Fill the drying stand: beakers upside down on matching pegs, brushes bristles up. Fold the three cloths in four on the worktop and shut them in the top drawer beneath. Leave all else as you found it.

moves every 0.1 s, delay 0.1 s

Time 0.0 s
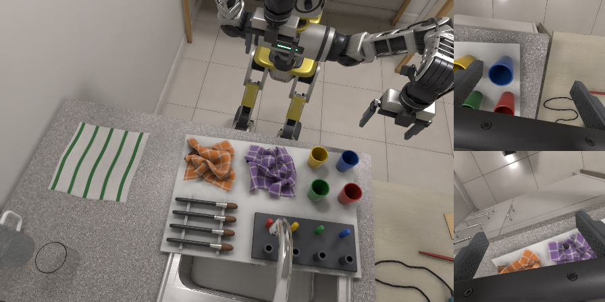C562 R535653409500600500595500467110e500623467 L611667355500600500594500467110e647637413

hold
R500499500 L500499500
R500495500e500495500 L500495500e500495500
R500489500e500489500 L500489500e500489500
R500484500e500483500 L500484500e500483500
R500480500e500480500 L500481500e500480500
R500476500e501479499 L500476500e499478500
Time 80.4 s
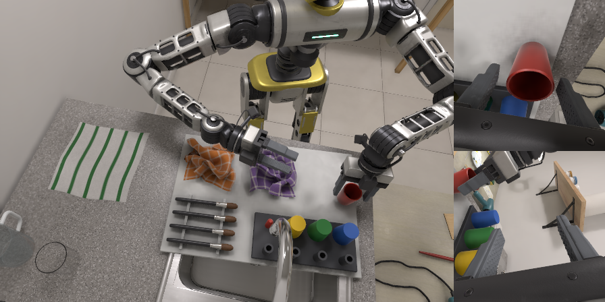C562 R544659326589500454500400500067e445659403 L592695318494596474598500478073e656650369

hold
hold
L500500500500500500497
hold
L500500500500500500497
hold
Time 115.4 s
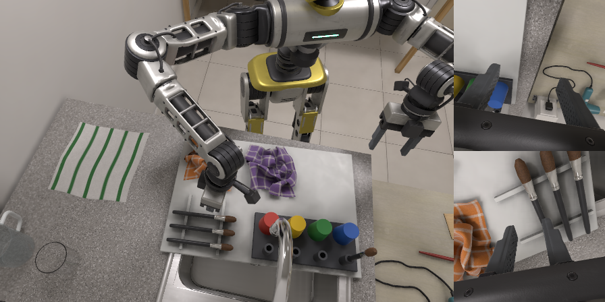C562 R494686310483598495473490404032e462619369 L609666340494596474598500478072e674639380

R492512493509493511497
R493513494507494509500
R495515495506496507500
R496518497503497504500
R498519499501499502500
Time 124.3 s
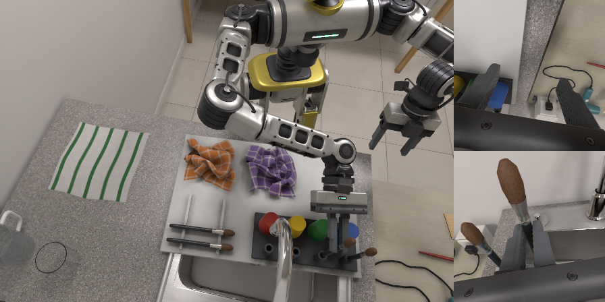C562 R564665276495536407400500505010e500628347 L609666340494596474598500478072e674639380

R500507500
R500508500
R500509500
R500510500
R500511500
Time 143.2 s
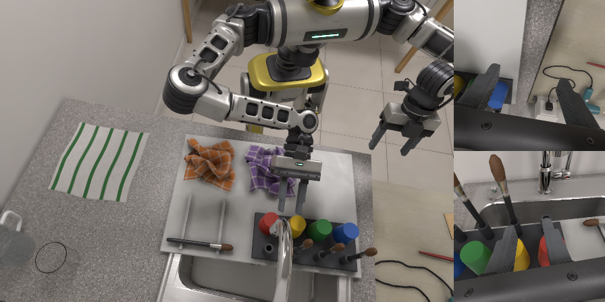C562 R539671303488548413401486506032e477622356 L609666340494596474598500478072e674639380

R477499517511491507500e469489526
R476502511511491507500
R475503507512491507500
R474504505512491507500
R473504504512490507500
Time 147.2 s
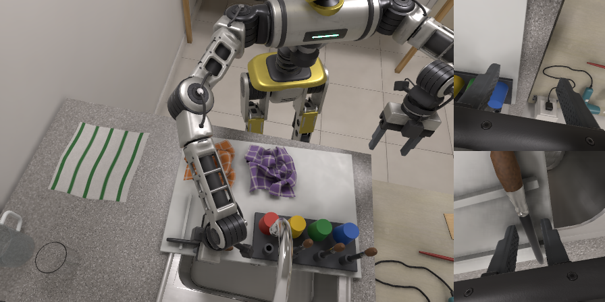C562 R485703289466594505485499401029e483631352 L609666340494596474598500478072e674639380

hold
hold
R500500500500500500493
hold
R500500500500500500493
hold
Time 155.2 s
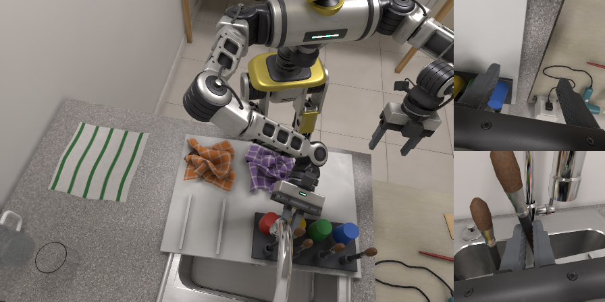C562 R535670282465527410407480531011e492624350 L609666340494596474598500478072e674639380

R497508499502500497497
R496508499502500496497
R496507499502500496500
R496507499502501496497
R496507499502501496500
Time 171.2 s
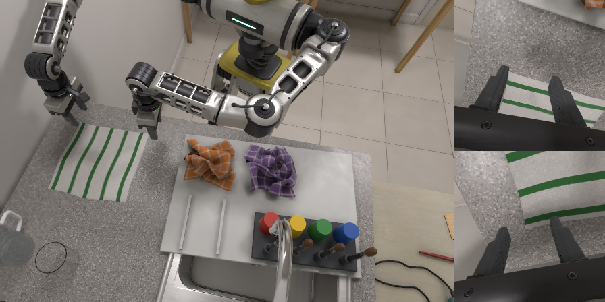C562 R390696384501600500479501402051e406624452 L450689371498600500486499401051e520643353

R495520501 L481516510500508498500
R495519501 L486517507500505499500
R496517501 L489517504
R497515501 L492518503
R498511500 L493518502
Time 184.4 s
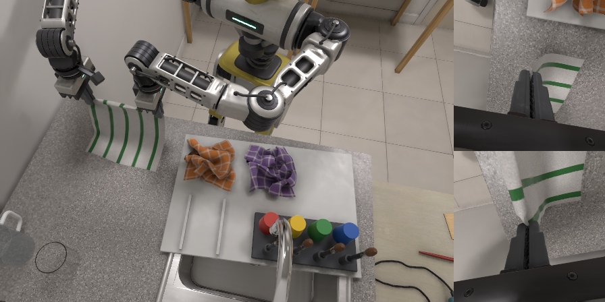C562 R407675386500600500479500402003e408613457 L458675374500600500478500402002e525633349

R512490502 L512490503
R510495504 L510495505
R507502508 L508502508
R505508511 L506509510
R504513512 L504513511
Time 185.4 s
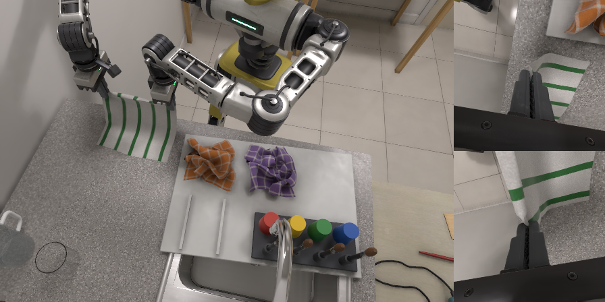C562 R414681396500600500479500402003e406617467 L465681385500600500478500402002e526637348

R504515512 L503515513
R504514512 L503514512
R503513512 L503513511
R503511510 L503511510
R502507507 L502507507
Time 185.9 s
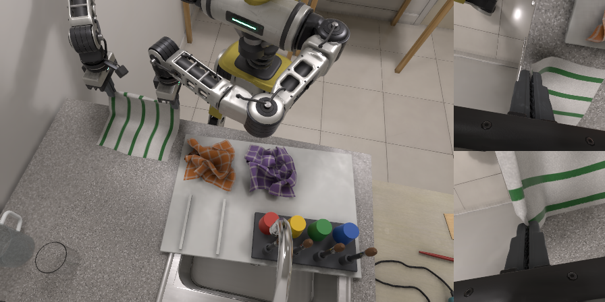C562 R416689403500600500479500402003e406621473 L466689391500600500478500402002e524641350

R501504504 L502505504
L501502502
R500501500
L500500500
hold
hold
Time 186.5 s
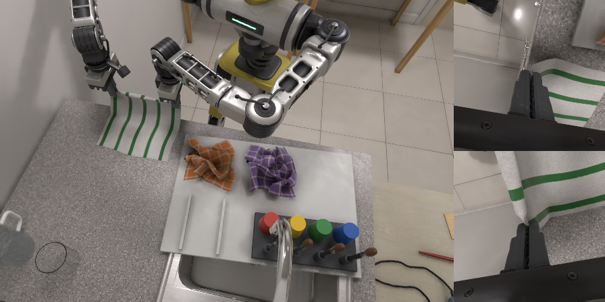C562 R416690404500600500478500402003e406622474 L467690392500600500478500402002e524642350

R499499499 L499499498
R499499497 L498499496
R498498493501501500500 L497498492501501500500
R496497490 L496497488502502500500
R495496488502502499500 L494496485502502500500
R494496487502502499500 L493495484502501499500
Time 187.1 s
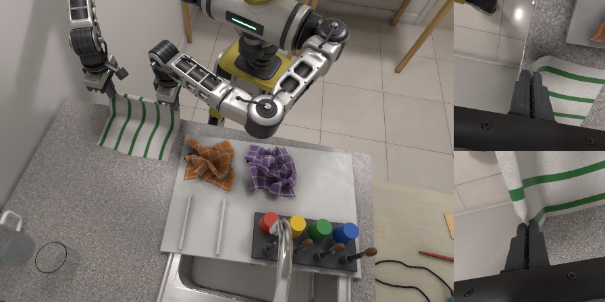C562 R415689400500600502477502403003e406620469 L465689388500600502477502403002e526642349

R494497486503501500500 L494496483503501499500
R494498485503501500500 L494498483503501499500
R495500484504501499500 L495501483504501499500
R495502485505501498500 L494502484505501499500
R495504484505500498500 L494504484505500498500
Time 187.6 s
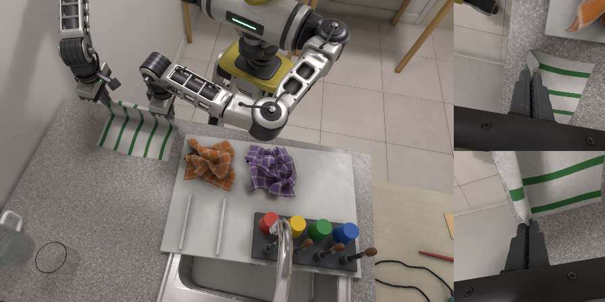C562 R412688392502600508475509404003e407619457 L462688379502600508475508404002e528642347

R495505484505500499500 L495505484505500498500
R494505484506500499500 L495506484506500498500
R495506485506500498500 L495506484506500498500
R496508487505500498500 L496507486505500499500
R496508489505500499500 L496508489505500499500
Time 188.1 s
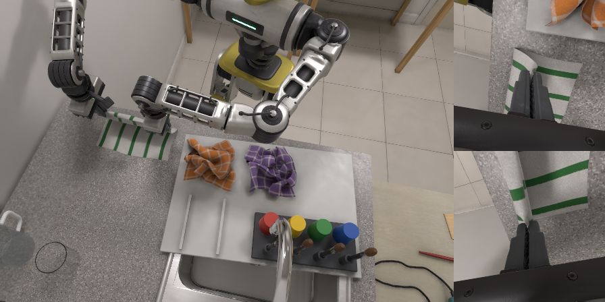C562 R410691384505598519475520405003e409621442 L460691370505598519475520405002e528645347

R496509490504500499500 L497509490505500499500
R497510490504500499500 L497510491504500499500
R497511492504500499500 L497511492504500499500
R497511492504500499500 L497511492504500498500e497501504
R497511492504500499500 L498511492504500498500
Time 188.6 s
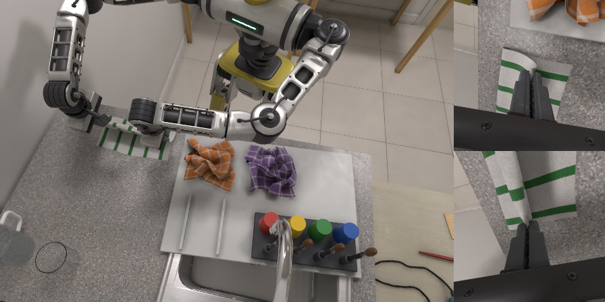C562 R408696378507596527476528407003e413625432 L459696365507596527475528407003e526648349

R498510492504500499500 L498510492503500499500
R498510493503500499500 L498511493503500499500
R498510495502500499500 L498510495
R499509497502500500500 L499509497501500500500
R499508497 L499508497
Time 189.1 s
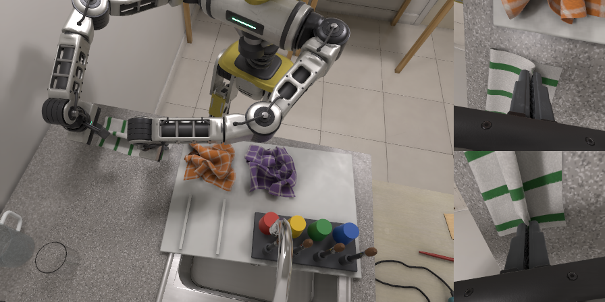C562 R407702375509594533476534409003e417630424 L458702362508594532476533409003e525650351

R499507497 L499507497
R499507498 L499506498
R499504499 L500504499
R500502499 L500503499
R500501500 L500502500501500499500
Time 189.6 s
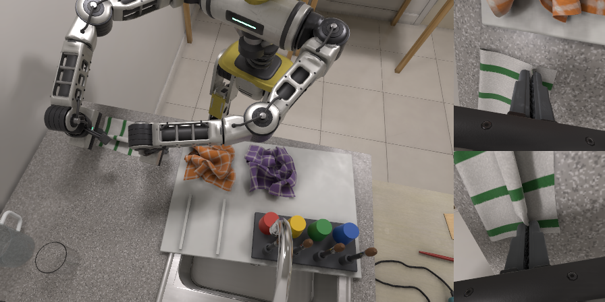C562 R407705374508594533476534409003e418632423 L457705360508594533476534409003e524651351

hold
L500499500500500500500
L500499500
hold
R500500500500500499524 L500500500500500500524
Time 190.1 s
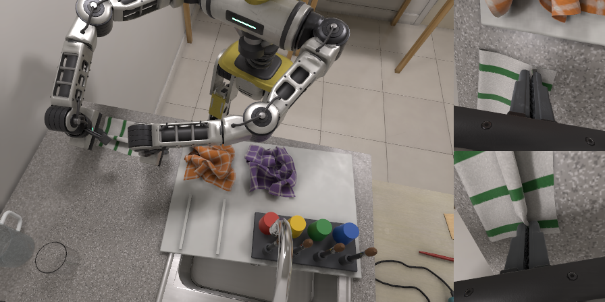C562 R407705374508594533476534409003e418632423 L457705360509594533476534409003e524651352

hold
R500500500500500500500
hold
hold
hold
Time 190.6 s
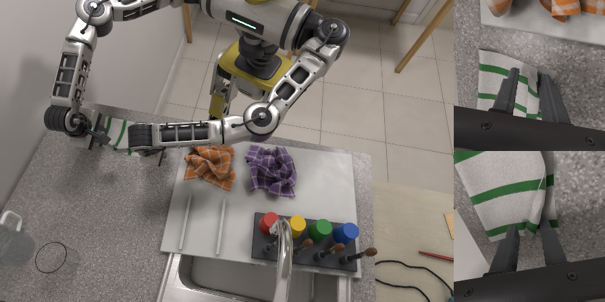C562 R407705374509594533476534409027e418632423 L457705360509594533476534409027e524651352

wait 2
R500500499499500500500 L500500500499500500500
R500501499497500501500 L500501499496500501500
R500501498493499502500 L499501497493499502500
R499501497490499503500 L499501496490499503500
R498500496488499504500 L499500496487499504500
R498501495487498504500 L499500495486498504500
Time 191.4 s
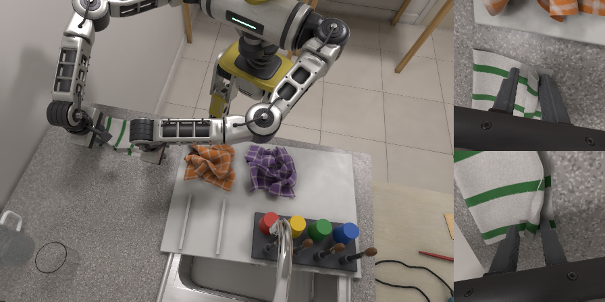C562 R407706372506597522476523406027e414630429 L457706359506598521476522405027e526650349

R499500494487498503500 L498500494487498504500
R499500494488499503500 L498501493489499503500
R498500493491499503500 L498500492493499503500
R498500491495499502500 L498500490496500502500
R498499490 L498498489498500500500
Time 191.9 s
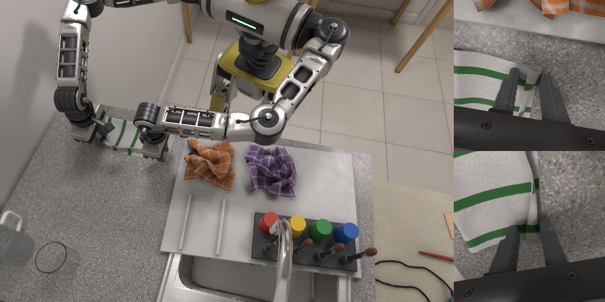C562 R406706369500600501478501402027e410628436 L456706355500600501478501402027e528648348

R498498490499500500504 L499496491499500500503
R501494494 L502490495
R504488497500500500506 L505485498500500500503
R507482501 L508479502e507487493
R510478504500500500507 L510476504500500500504
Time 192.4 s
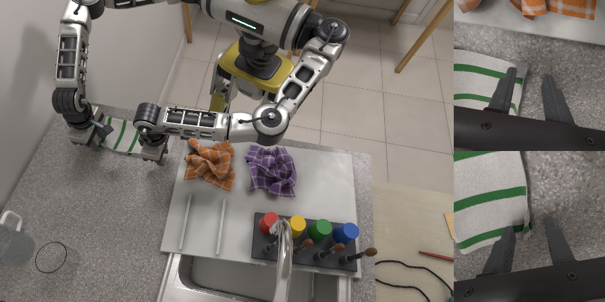C562 R407702365500600500478500402037e411626435 L457701352500600500478500402032e530644346

R511476506 L511474505
R511476506500500500505 L511474505500500500503
R510478506 L510477504
R509481505 L509480504
R506486503 L507485503
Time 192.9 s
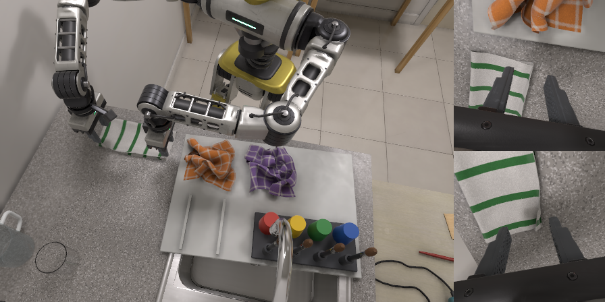C562 R412689369500600500478500402049e410620440 L463687355500600500478499402039e534639343

R504492502e501493502 L504491502
R502497501 L502497501
L500499500
hold
hold
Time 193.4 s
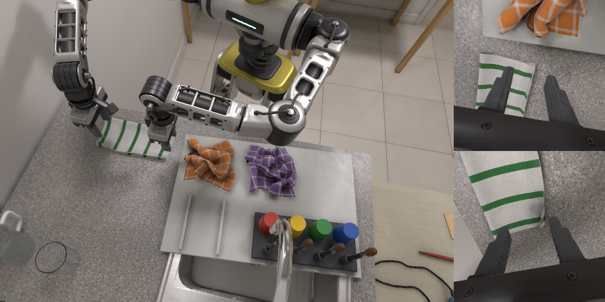C562 R414686370500600500478500402049e411618440 L464684356500600500478500402039e535637342

R500501501500498500500 L504499499
R499501501500496500500 L509497498500500500503
R499502501500493500500 L517495497
R499503502499489500500 L524492495
R499503503499486499500 L530490493
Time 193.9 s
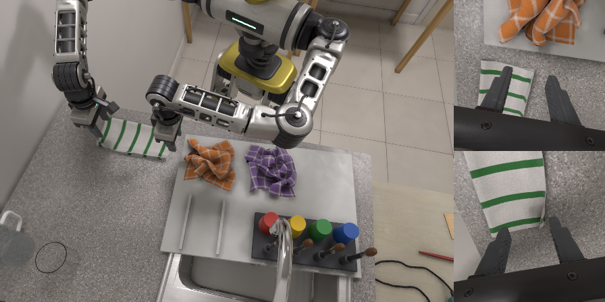C562 R413687370500600500489500401049e410619441 L471681355499600500478499402042e541637339

R498503503500484499500e499501503 L534489493500500499504e530494486
R497504504500484500500 L536489493e533494487
R498504504499484500500 L536489492e533494489
R498504504499484499500 L536489492
R498505503500484500500 L535489492501500500503
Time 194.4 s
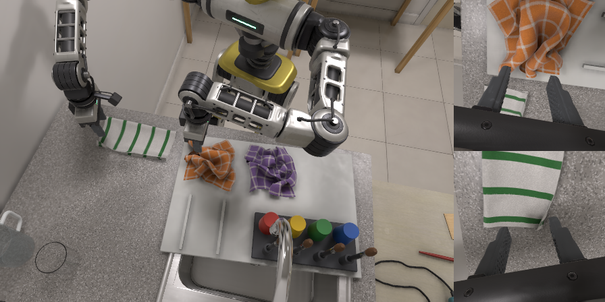C562 R412689372501600499519498402049e409620444 L491675352500600499478499402046e559634333

R498504503500484500500 L532490493e532491495
R499504504500483500500 L527491494e529486497
R498504505499483499500 L519493497
R498505504499484499500 L512496498500500499500
R497505503500484500500
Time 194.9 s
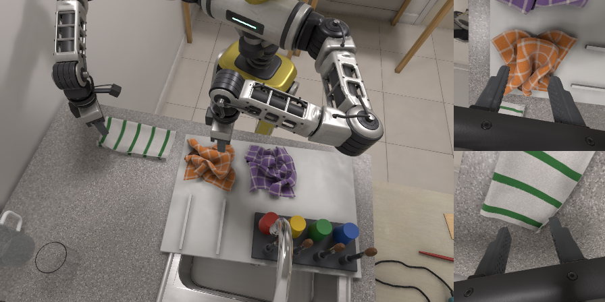C562 R411692374502600498549497413049e408623446 L504671350500600500478500402049e572631332

R498504503500484500500 L501500499
R498504504499484500500
R498504504499484500500
R498504503500484499500
R498504503500484499500
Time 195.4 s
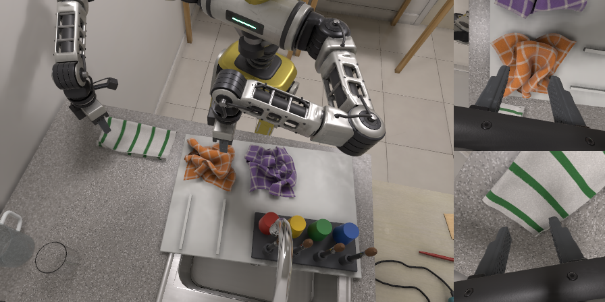C562 R410694376503600498573496432049e407625448 L504671350500600500478500402049e573631332

R498504504499484500500 L500500500
R498504504499484500500
R498504504500483500500
R498504504500484500500
R498505504499484499500
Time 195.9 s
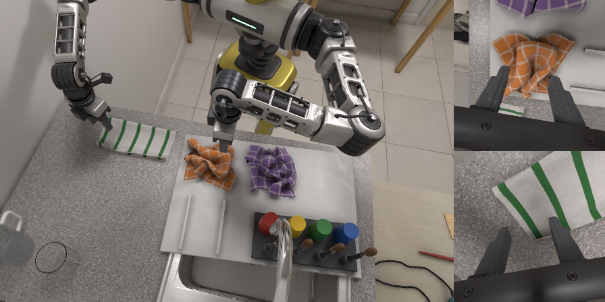C562 R409696378504600499590496457049e406627449 L504671349500600500478500402049e573631332

R498505504499485499500
R498507503500487500500
R499509502500490500500
R500513501500494500500
R500515500500497500500e500504498
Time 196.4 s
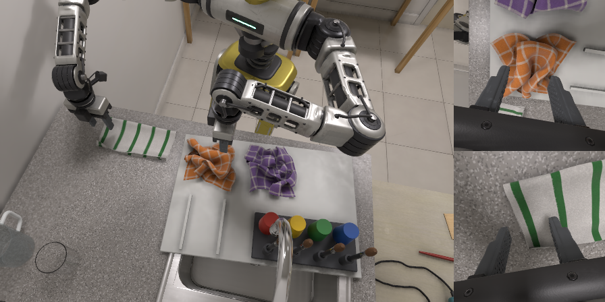C562 R408701379505600499597494478049e406629450 L504671349500600500478500402049e573631332

R500515500e500503498
R500514500e500504498
R500512500e500504499
R500509500e500504499
R500506500e500502499
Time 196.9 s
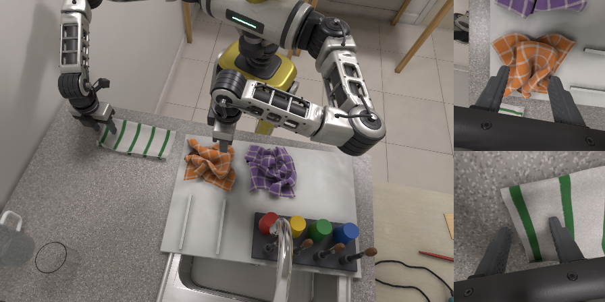C562 R408707379505600499598494479049e406631449 L504671349500600500478500402049e573630332

R500504500e500502500
R500503500e500501500
Re500501500
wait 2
R501503499500500499493
R502503499500500499487
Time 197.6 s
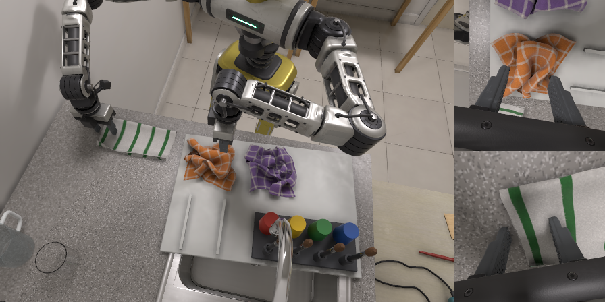C562 R408708379505600499598495478048e406632449 L504671350500600500478500402049e573630332

R505503499
R506503499500500499493
R507503498
R505503499500500499494
R505503499
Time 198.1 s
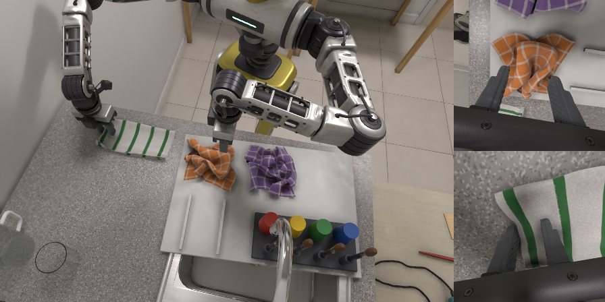C562 R409708379505600499597495478023e406632448 L504671350500600500478500402049e573630332

R504503500500499499494
R505503499
R505503499500500500495
R505503499
R504503500501500500496
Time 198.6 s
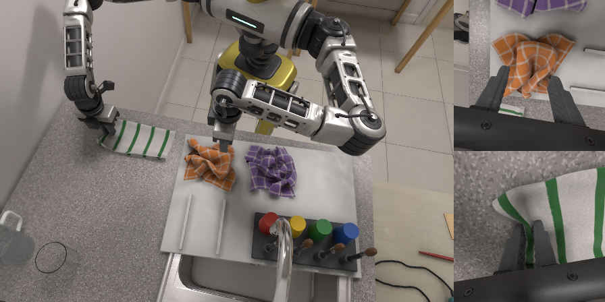C562 R411708378505600498597495478012e406632448 L504671350500600500478500402049e573630332

R504503500
R504503500
R504503500
R504503499
hold
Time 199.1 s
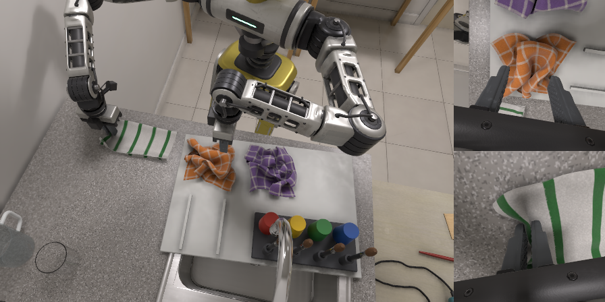C562 R413708378505600499598495478008e406631447 L504671350500600500478500402049e573630332

hold
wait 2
R501501500
R501499500500500500500
R502496500500500501500
R502492500500500502500
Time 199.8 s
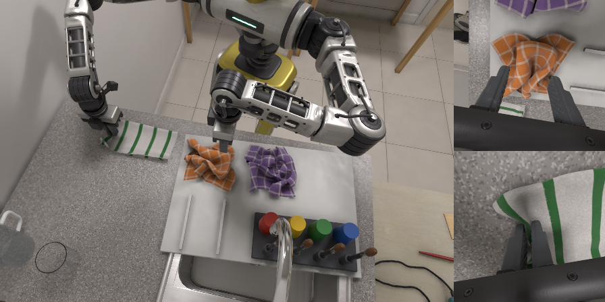C562 R414708378505600499598495478008e406631447 L504671349500600500478500402049e573630332

R502488500501500502500
R502487499501500502500
R504486498501500503500
R505486498501500503500
R507486498501500502500e503488496
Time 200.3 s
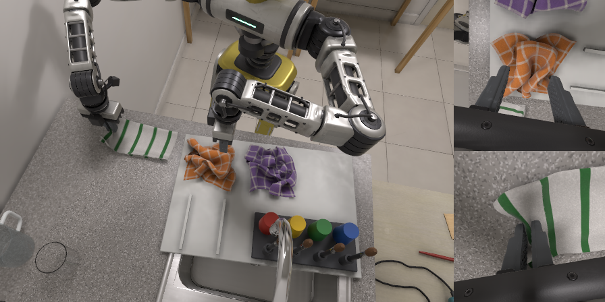C562 R415701378500600500598500478008e407627447 L504671349500600500478500402049e573630332

R509485498501500502500e503488496
R511485497501500503500
R512486496500500503500
R513488496501500503500
R513489496501500503500
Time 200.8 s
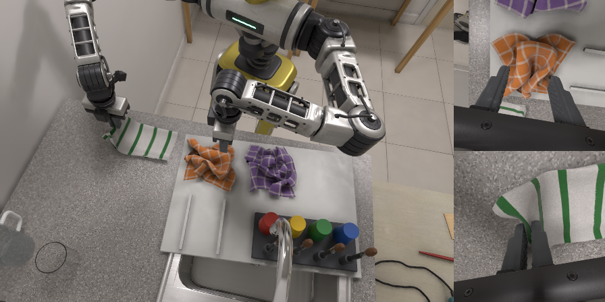C562 R421693376494600501597506478008e408622444 L504671350500600500478500402049e573630332

R515492496501500503500
R516493496501500503500
R517494495501500504500
R517494494501500504500
R518496495501500504500
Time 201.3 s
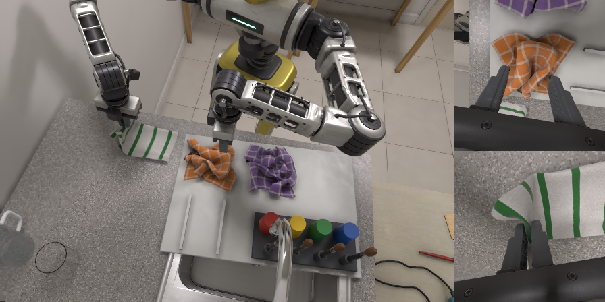C562 R430689374488599503597513479008e411619438 L504671350500600500478500402049e573631332

R517497495501500504500
R517499495501500504500
R517501495501500505500
R517503495502500505500
R517504495502500505500
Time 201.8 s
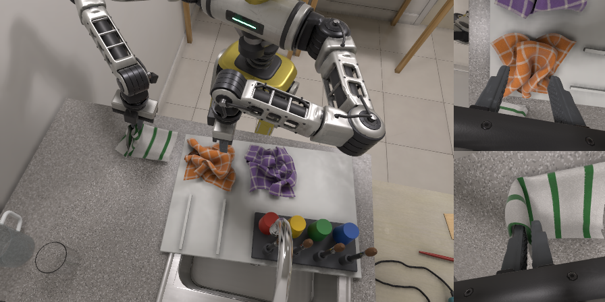C562 R440689372479598505595522479008e416617429 L504671350500600500478500402049e573631332

R517505495501500504500e512496482
R516506496501500504500
R513507496501500504500
R512509497501500503500
R511510497501500503500
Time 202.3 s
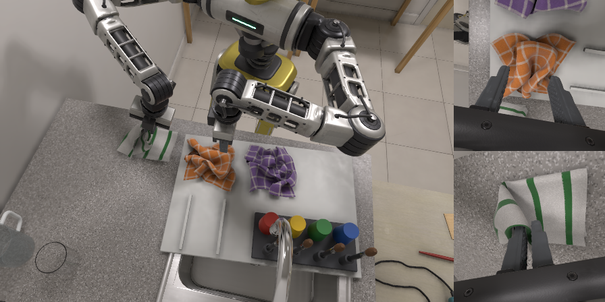C562 R448692370471596507593529479008e423616421 L504671349500600500478500402049e573631332

R510510497501500503500
R509510497500500502500
R509510498500500502500
R507510498
R505510498500500501500
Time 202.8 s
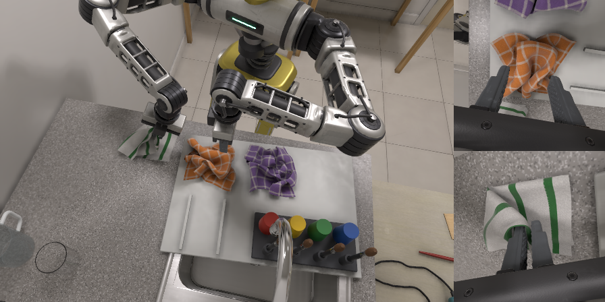C562 R453698369467594507592534480008e427619415 L504671350500600500478500402049e573631332

R504509498
R503509499
R503509499
R503508500
R502507500
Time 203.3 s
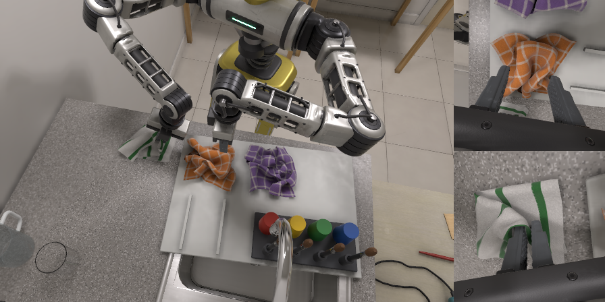C562 R455703368467594507592534479008e428622413 L504671349500600500478500402049e573631332

R501506500
R501505499
R501503499
R500502500
hold
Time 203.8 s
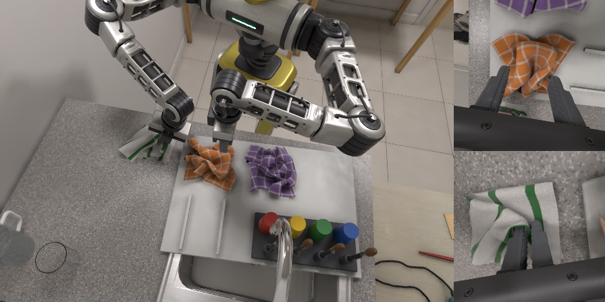C562 R455705368467594507592534479008e429623412 L504671349500600500478500402049e573631332

R500500500
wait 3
R499499500
R499497501
R498494501
R496492501
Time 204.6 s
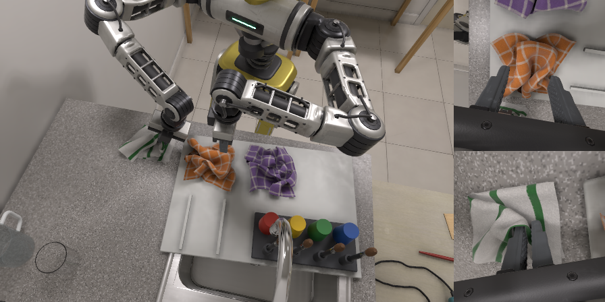C562 R455704368467594507592534479008e428622413 L504671349500600500478500402049e573631332

R494490502
R493489502500500499500
R492488503500500498500
R490487503500500497500
R488487503499500496500
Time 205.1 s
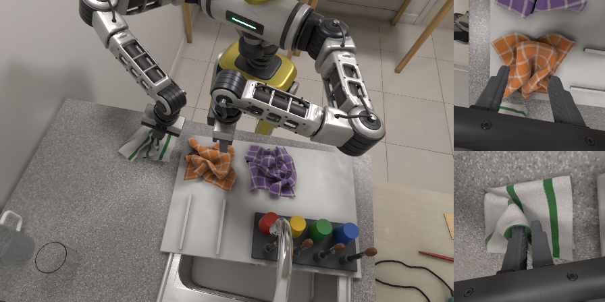C562 R451697370469595507593531479008e425619417 L504671349500600500478500402049e573631332

R488487504499500496500
R488488504499500496500
R487489504499500496500
R485491504499500496500
R484493504499500496500
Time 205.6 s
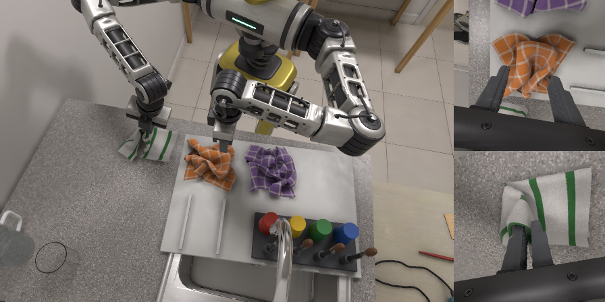C562 R443691371477597505595523479008e418617426 L504671349500600500478500402049e573631332

R484495504499500496500
R483496505499500496500
R483496505499500496500e492499517
R483497505499500496500e493499516
R483499505499500496500
